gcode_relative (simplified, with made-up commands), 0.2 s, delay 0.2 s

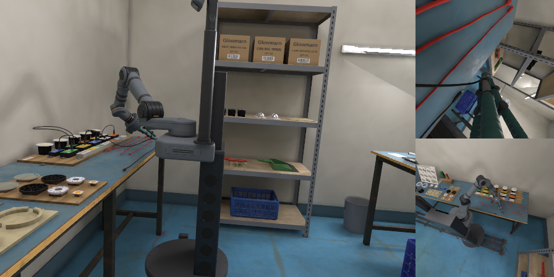R 306 -413 821, -57 -58 -58, 41 -82 41, 10. Base. Camera -142 1400 1124, 5 -99 -16, -100 -6 6

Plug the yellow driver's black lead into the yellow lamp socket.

G91 G1 X37.8 Y1.8 Z31.5 A7.2 B-7.4 C-2.1 S0.0
